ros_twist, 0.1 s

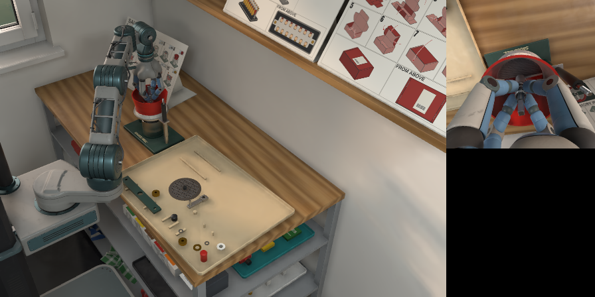R 542 213 197, 0 1 -100, 82 57 1, 17, tips 0 -18 157, 18 0 157, 0 18 158, -18 0 157. Base. Camera -220 -1282 1263, 47 62 -63, 80 -60 1

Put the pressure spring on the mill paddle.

twist: {linear: {x: 0.000, y: 0.000, z: 0.000}, angular: {x: 0.00, y: 0.00, z: 0.00}}
gripper: {position: 0.023}
thumb: {thumb_x: 0.000, thumb_y: -0.025, thumb_z: 0.000}
index: {index_x: 0.025, index_y: 0.000, index_z: 0.001}
middle: {middle_x: 0.000, middle_y: 0.030, middle_z: 0.002}
ring: {ring_x: -0.025, ring_y: 0.000, ring_z: 0.001}
cmd_vel: {linear: {x: 0.000, y: 0.000}, angular: {z: 0.00}}
